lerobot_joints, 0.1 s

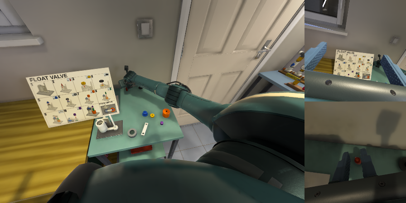R joints 62 14 -57 41 -147 43 30, 754 -194 54, 71 1 -71, 2 -100 1, 22. L joints 29 67 58 131 -78 90 20, 286 355 565, 92 -39 -7, -39 -92 -1, 110. Torso joints 405. Base. Head -30 45. Camera 99 -41 534, 61 -35 -71, -50 -86 0
{"right_j1.pos": 61.5, "right_j2.pos": 13.8, "right_j3.pos": -57.3, "right_j4.pos": 41.0, "right_j5.pos": -147.4, "right_j6.pos": 42.9, "right_j7.pos": 29.9, "right_grip.pos": 20, "left_j1.pos": 29.3, "left_j2.pos": 66.7, "left_j3.pos": 58.4, "left_j4.pos": 130.8, "left_j5.pos": -78.5, "left_j6.pos": 89.8, "left_j7.pos": 19.9, "left_grip.pos": 100, "t1.pos": 404.7, "forward.pos": 0.0, "left.pos": 0.0, "turn_left.pos": 0.0, "pan.pos": -30.3, "tilt.pos": 45.4}

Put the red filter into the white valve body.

{"right_j1.pos": 61.4, "right_j2.pos": 14.1, "right_j3.pos": -57.3, "right_j4.pos": 41.3, "right_j5.pos": -147.4, "right_j6.pos": 42.9, "right_j7.pos": 30.0, "right_grip.pos": 0, "left_j1.pos": 29.3, "left_j2.pos": 66.7, "left_j3.pos": 58.4, "left_j4.pos": 130.8, "left_j5.pos": -78.5, "left_j6.pos": 89.8, "left_j7.pos": 19.9, "left_grip.pos": 100, "t1.pos": 404.7, "forward.pos": -0.2, "left.pos": -0.1, "turn_left.pos": 0.0, "pan.pos": -30.1, "tilt.pos": 45.3}
